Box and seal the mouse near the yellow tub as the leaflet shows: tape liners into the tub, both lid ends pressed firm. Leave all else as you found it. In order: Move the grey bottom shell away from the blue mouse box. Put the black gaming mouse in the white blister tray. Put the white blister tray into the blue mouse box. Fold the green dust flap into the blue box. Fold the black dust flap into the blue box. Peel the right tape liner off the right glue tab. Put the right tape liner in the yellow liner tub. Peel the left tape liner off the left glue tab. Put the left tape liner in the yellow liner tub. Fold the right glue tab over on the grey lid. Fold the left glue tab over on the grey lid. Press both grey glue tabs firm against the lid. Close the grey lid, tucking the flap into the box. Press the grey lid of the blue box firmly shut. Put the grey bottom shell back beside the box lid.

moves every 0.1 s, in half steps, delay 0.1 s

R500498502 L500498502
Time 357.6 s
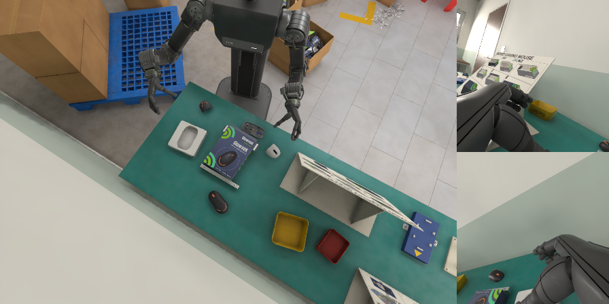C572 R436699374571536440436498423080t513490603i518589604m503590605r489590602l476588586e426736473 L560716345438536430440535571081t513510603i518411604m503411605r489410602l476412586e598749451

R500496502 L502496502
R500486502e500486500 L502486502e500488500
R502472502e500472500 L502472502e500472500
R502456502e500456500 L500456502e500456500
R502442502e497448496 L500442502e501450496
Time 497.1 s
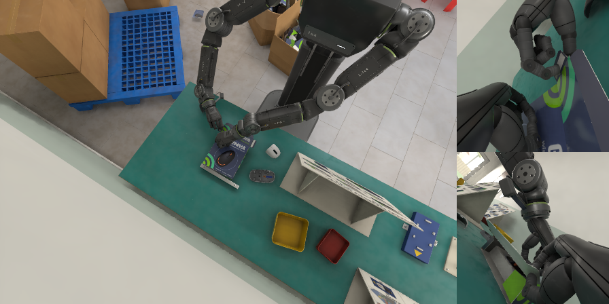C572 R492735357524571433524429434000t515533589i516544590m505537555r492534549l482534544e494678457 L492737339481593467598517492000t512467588i517459589m506462553r492464547l481465543e591674360

hold
hold
Ri503488492r499501499l500501500
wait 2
R520498541
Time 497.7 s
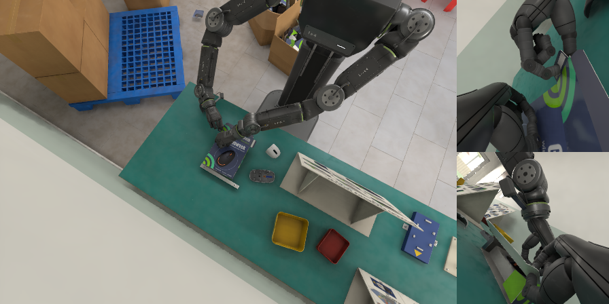C572 R492735357524571433524429434000t515533589i516544590m505538553r491536547l482535543e494678457 L492737339481593467598517492000t512467588i517459589m506462553r492464547l481465543e591674360

R537496578
R538496579500500500500
R523496553
Rt503514491i503487491
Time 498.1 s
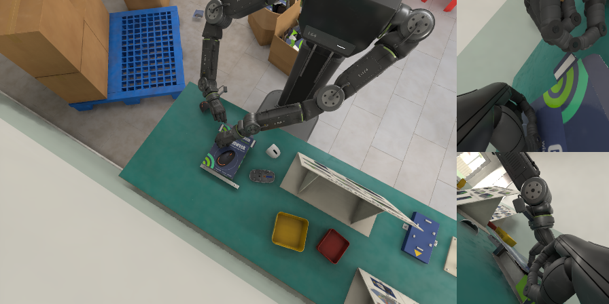C572 R496735367523571433524429433000t514535589i516543590m505538553r491536547l482535543e493676466 L492737339481593467598517492000t512467587i517459588m506462553r492464547l481465543e591674360

hold
hold
hold
Ri503487491
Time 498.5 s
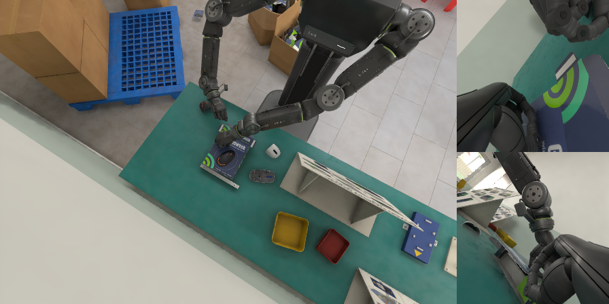C572 R497734368523571433524429434000t514535589i516543590m505538553r491536547l482535543e493675468 L492737339481593467598517492000t512467587i517459589m506462553r492464547l481465543e591674360

L500500500500500500500
hold
Lm500500499l500500499
hold
hold
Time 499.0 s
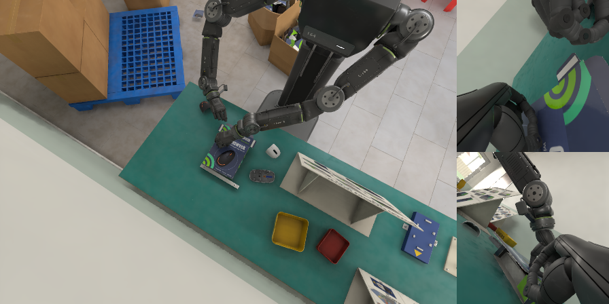C572 R496735368524571433524429434000t514535589i516543590m505538553r491536547l482535543e493675468 L491736339482593468598517492000t513467589i517460590m506462553r492464547l481465543e592674359

Rt503512491i503489492
Rt501504496i501497496m500500502r500500501l500500501
Rt500492500i499510501m500499504r501498505l501499505
Rt500485502i498517502m500499508r500499504l500499504
Rt500485503l501498503
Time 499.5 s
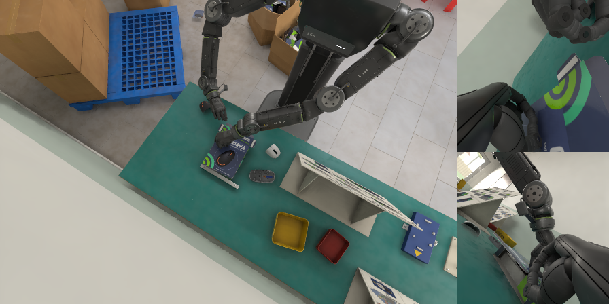C572 R497735368524571433524429434000t514531589i516548590m505537556r492534551l482534546e493675468 L491736339481593468598517492000t513467589i517460590m506462552r492464547l481465542e592674359

Rt500491501m500500505r500500502l500499503
Rt500497500i500502500
Rr500500502
Rt500501500i500499500r500500502
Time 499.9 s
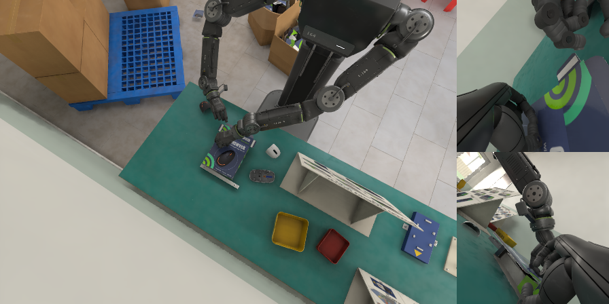C572 R497735368524571433524429434016t514519591i514559592m505536562r492534554l482533550e493675468 L491736339481593468598517492000t513467589i517460590m506462552r492464547l481465542e592674359

hold
R502500499500504500500
R503502496500518500500t500501500i500499500 L504508500
R503504492500530500500 L505510502
R501506488500540500500 L505512502499498498500
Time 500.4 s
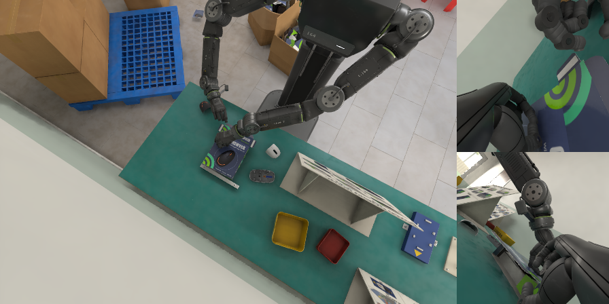C572 R497735368520571432521429432014t514521591i514558592m505536562r492534555l482533550e494676469 L491736339481593468598517492000t513467589i517459590m506462552r492464547l481465542e592674359

R500504487500542500500 L506514504
R496504482500538500500 L506516504
R494502478500532500500 L506518504
R492502473500528500500 L506520504497498499500
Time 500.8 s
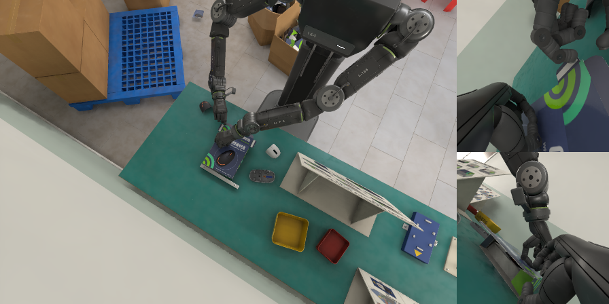C572 R496736365505571429505429429013t514521591i514558592m505536562r492534555l482533550e500682474 L491736339482593467598517493000t513467588i517459589m506462552r492464547l481465542e591674359

R491502471498528501500 L507522505
R491500471498528501500
R492500475500526500500 L507524505
R494500483 L506524504499498498500
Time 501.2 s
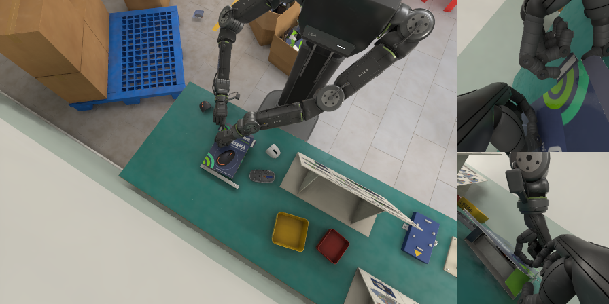C572 R494736360494570429494429430013t514521591i514558592m505536562r492534555l482533550e507691474 L492737339482592466598517493000t513466588i517458589m506462552r492464547l481465542e591674360

hold
hold
hold
R499504503499502503500i500499500
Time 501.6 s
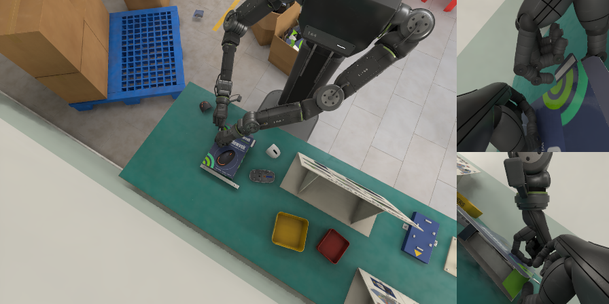C572 R493736359490571430490429430013t514521591i514558592m505536562r492534555l482533550e512695473 L492737339482592466598517493000t512466588i517458589m506462552r492464547l481465542e591674360

R497506504t500504500i500495500
hold
Rt500504500i500495500
Ri501495500
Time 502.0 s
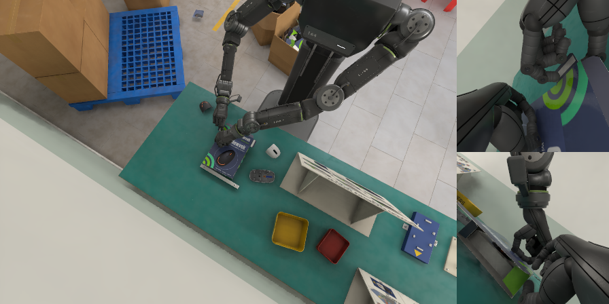C572 R493737359489570430490429430008t514524591i515554592m505536562r492534555l482533550e513696473 L492737339482592466598517493000t512466588i517458589m506462552r492464547l481465542e591674360

Rt501502500i501495500
Rt500502500i500494500
Rt500503500i500494500
Ri501494499
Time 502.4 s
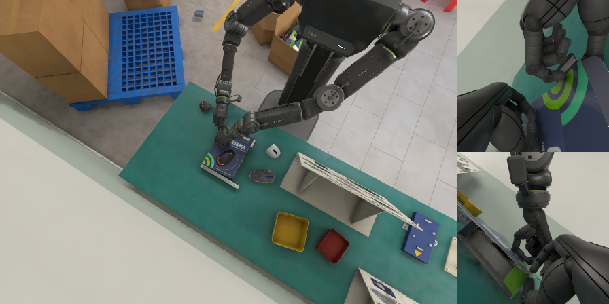C572 R493737359489570430490429430002t515527591i515547592m505536562r492534555l482533550e513696473 L492737339482592466598517493000t512466588i517458589m506462552r492464547l481465542e591674360

Rt500504499i500500499
Rt501503498i501496497
Rt501509494i502489493m500500498r500500498l500500498
Rt502514491i504484489m500500497l501500498
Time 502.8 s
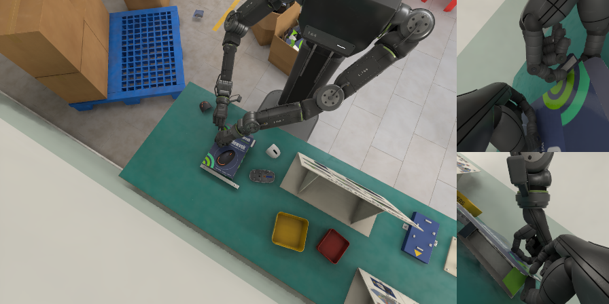C572 R493737359489570430490429430000t515529590i516546592m505536562r492534555l482533550e513696473 L492737339482592466598517493000t512466588i517458589m506462552r492464547l481465542e591674360

Rt502516490i503483488r500500498
Rt503516490m500500497r500500498l501500498
Ri504483489r500500498
Rt503515491m500500497r500500498l500500498
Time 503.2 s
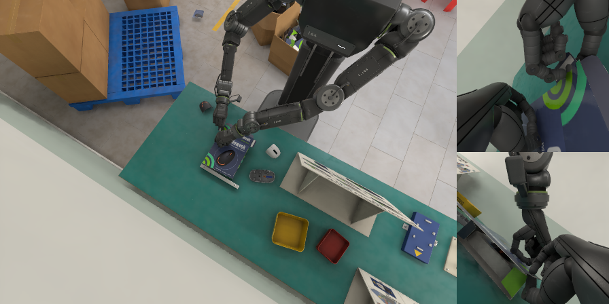C572 R493736359489570429490429431000t514531589i516545591m505536558r492534552l483533547e513696473 L492737339482592466598517493000t512466588i517458589m506462552r492464547l481465542e591674360

Rr500500498l500500498
R497506504
R492506506m500500498r500500498l500501498
R488506508
R483506510
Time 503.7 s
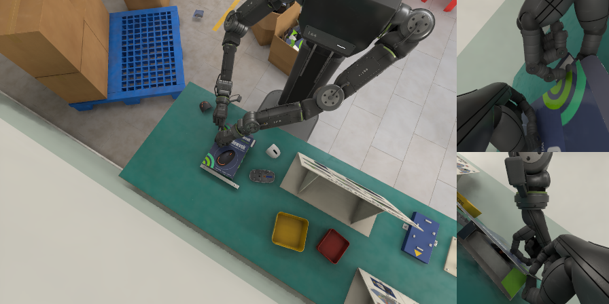C572 R493736359489570429490428431000t514531590i516544591m505536556r492534550l482533545e513695473 L492737339482592466598517493000t512466588i517458589m506462552r492464547l481465542e591674360

R481506511t503515490m500501498r500501499l500501499
hold
hold
R490508507
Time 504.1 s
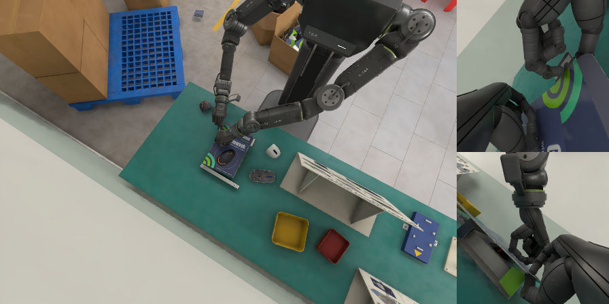C572 R492736360489570429490428431000t516531590i516544591m505537553r492535548l482535543e512695474 L492737340482592466598517493000t513466588i517457589m506462552r492464547l481465542e591674361

Ri504483488r499501499
hold
hold
R488508508
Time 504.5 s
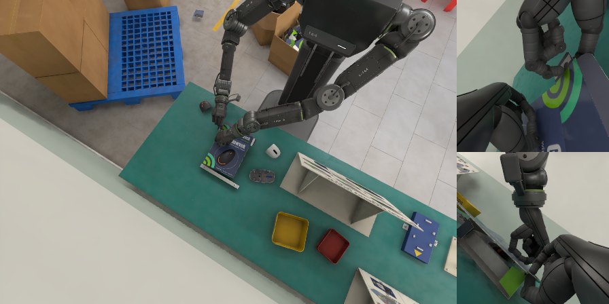C572 R492736360489570429490428431000t516531590i516544591m505537553r491536547l482535543e512695474 L492737340482592466598517493000t513466588i517457589m506462552r492464547l481465542e591674361

R486508507
R484508508
R482508509
R482508509 L505524497499498498500
hold
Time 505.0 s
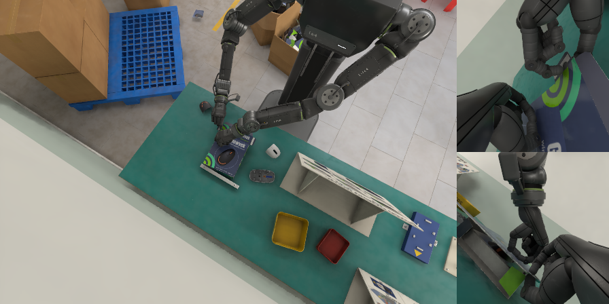C572 R491736360489570429490428431000t516531590i516544591m505537553r491536547l482535543e512694474 L492737340482592466598517493000t513466588i517457589m506462552r492464547l481465542e591674361

hold
hold
R495508503502502499500 L505510496
R499508498502504499500 L505498497
R505506496502506499500 L513490496
